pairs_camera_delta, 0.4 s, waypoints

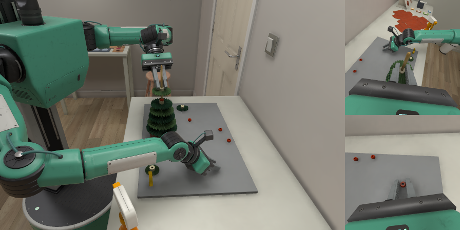R 148 176 767, 70 40 60, 37 51 -78, 19. L -40 -107 786, 20 94 -26, -96 13 -25, 16. Base. Camera 591, 2 -84 -55

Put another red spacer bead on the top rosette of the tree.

R: position x=+0 y=-1 z=+0 rotation rx=+0.0 ry=+0.0 rz=+0.0 grip=-4 | L: position x=+0 y=+21 z=+13 rotation rx=+0.0 ry=+0.0 rz=-0.1 grip=-1 | base forward=+0 left=+0 turn_left=+0.0
